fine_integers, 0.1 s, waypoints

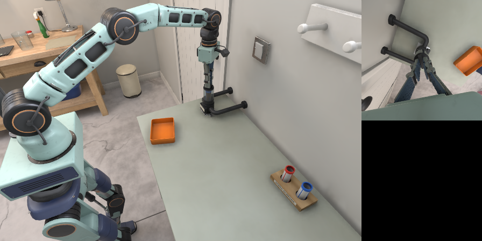R 684 162 168, 0 -1 -100, -77 -64 1, 11. Base. Camera 304 -581 697, 21 71 -67, 93 -36 -8
68405,16151,16836,28359,-13333,-17,1099,0,0,0

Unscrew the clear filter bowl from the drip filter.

68547,16012,16903,29973,-9359,-80,21,-31,13,-2
